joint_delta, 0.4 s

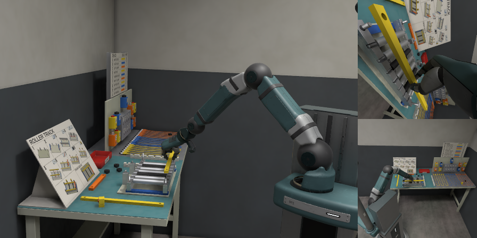R joints 93 37 99 -5 -47, 17 -661 125, -45 -31 -84, 55 -84 2, 4, tips 14 33 124, 16 60 125, 6 45 63. Torso joints 645. Base. Camera 1286 382 628, -77 -61 -19, -63 78 4

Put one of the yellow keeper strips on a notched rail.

R500513503484507496t502516495i502485494m500500500 B500500500
